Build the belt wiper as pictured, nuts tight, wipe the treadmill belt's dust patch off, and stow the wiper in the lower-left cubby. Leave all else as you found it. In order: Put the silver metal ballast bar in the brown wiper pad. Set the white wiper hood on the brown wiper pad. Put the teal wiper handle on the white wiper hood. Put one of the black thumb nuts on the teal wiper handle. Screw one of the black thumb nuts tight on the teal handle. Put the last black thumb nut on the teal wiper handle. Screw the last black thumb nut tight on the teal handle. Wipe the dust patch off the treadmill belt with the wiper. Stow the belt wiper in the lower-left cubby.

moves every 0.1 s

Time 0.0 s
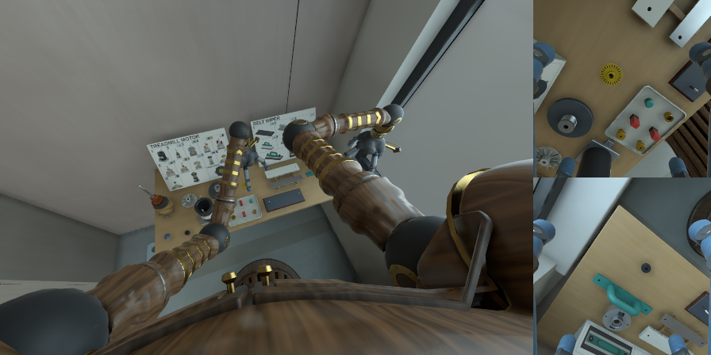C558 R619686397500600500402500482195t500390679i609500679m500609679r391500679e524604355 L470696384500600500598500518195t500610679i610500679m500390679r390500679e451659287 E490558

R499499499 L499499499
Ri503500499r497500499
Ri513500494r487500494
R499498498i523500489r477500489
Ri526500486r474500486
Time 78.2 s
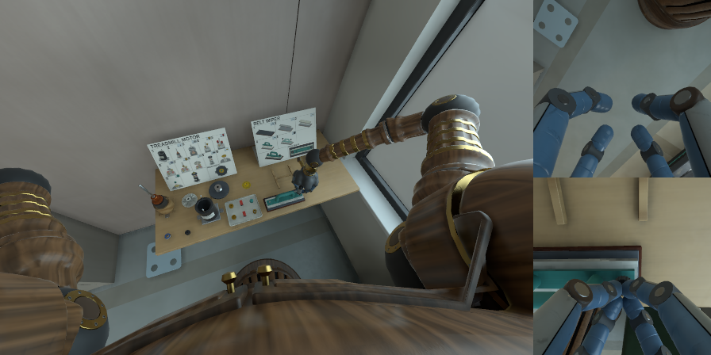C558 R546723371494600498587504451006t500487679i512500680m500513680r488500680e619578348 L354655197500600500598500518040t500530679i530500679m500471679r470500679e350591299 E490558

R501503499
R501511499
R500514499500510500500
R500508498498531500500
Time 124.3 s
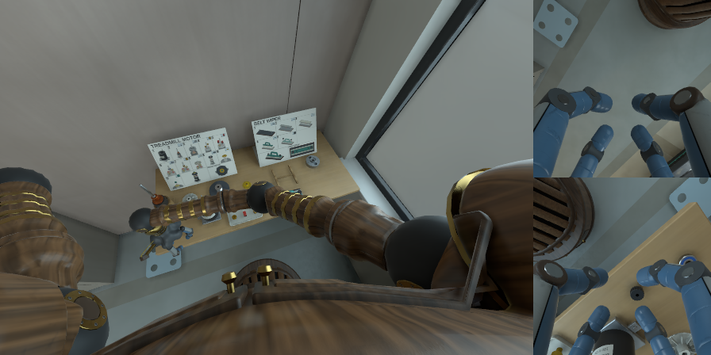C558 R395718301502600499465501594054t500464679i537500679m500537679r464500679e494635316 L355655198500600500598500518040t500530679i530500679m500471679r470500679e351591300 E490558

R486500502
R497498502501500502500
hold
R502499502
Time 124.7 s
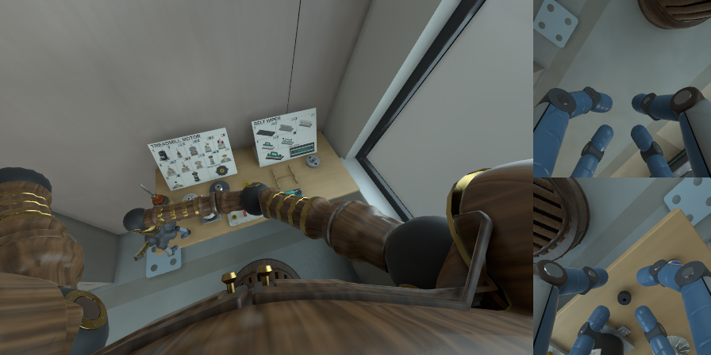C558 R388718301500600500465500594054t500464679i537500679m500537679r464500679e491633315 L355655198500600500598500518040t500530679i530500679m500471679r470500679e351591300 E490558

hold
hold
R501499500
hold
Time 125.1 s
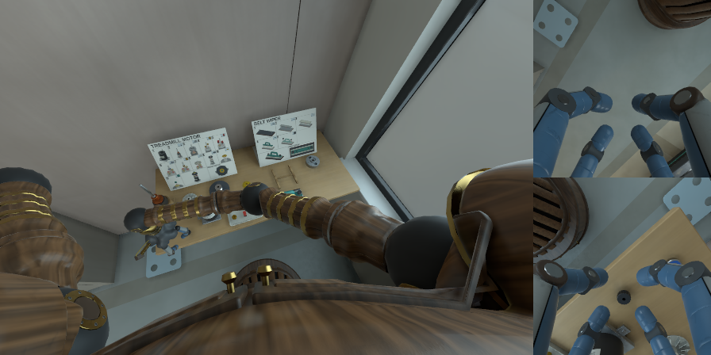C558 R389718302500600500465500594054t500464679i537500679m500537679r464500679e492633315 L355655198500600500598500518040t500530679i530500679m500471679r470500679e351591300 E490558

R502499500
hold
hold
R505506511500502500500
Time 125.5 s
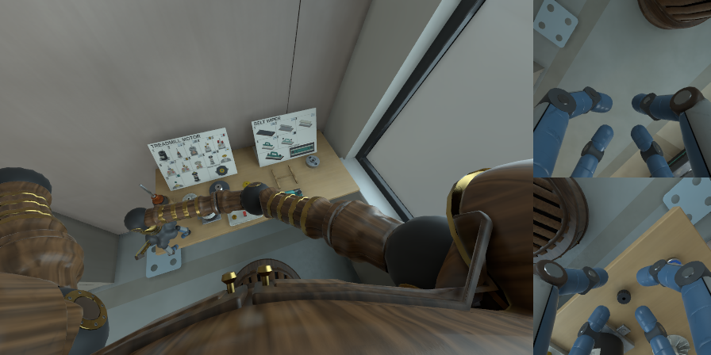C558 R389718302500600500465500594054t500464679i537500679m500537679r464500679e492633315 L355655198500600500598500518040t500530679i530500679m500471679r470500679e351591300 E490558

R510513522500504500500
R512518527500505500500
R511520525500505501500
R509518518500504501500
